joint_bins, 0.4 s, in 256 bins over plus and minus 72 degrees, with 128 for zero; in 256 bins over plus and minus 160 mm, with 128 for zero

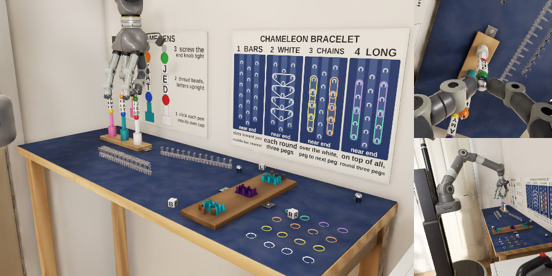R joints -42 38 -41 93 9 70 138, 628 129 186, 0 0 -100, -97 -26 0, 10, tips 0 -19 175, 30 95 176, 0 14 177, -30 94 176. Torso joints 761. Base. Camera -156 -706 336, 78 57 -26, 59 -81 0

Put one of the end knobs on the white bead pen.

121 133 116 128 136 133 166 0 128 128 128 128 128 128 128 128 128 128 128 128 128 128 128 128
